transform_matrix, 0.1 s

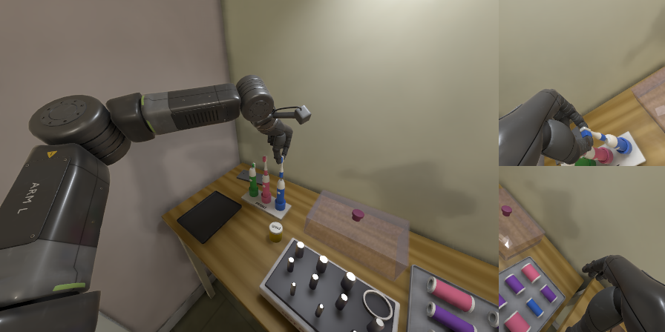R 380 -374 258, 0 0 -100, 100 0 0, 96, tips 15 -12 123, 21 106 124, 4 106 125, -13 107 122, -28 104 102. L 598 145 233, 1 0 -100, -97 23 -1, 3, tips 16 -33 124, 16 -57 125, 6 -45 63, -10 -43 56, -22 -42 50. Base. Head 24 25. Camera 163 37 502, 75 38 -55, 41 -91 -7
right matrix: 0.000 1.000 -0.002 0.380 1.000 0.000 0.002 -0.374 0.002 -0.002 -1.000 0.258; gripper: 0.096; thumb: 0.015 -0.012 0.123; index: 0.021 0.106 0.124; middle: 0.004 0.106 0.125; ring: -0.013 0.107 0.122; little: -0.028 0.104 0.102
left matrix: -0.225 -0.974 0.012 0.598 -0.974 0.225 0.000 0.145 -0.003 -0.011 -1.000 0.233; gripper: 0.003; thumb: 0.016 -0.033 0.124; index: 0.016 -0.057 0.125; middle: 0.006 -0.045 0.063; ring: -0.010 -0.043 0.056; little: -0.022 -0.042 0.050
base: 0.000 0.000 0.000
head: 0.426 0.433

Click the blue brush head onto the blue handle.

left matrix: -0.226 -0.974 0.011 0.598 -0.974 0.226 0.001 0.144 -0.003 -0.011 -1.000 0.228; gripper: 0.000; thumb: 0.018 -0.051 0.118; index: 0.019 -0.040 0.118
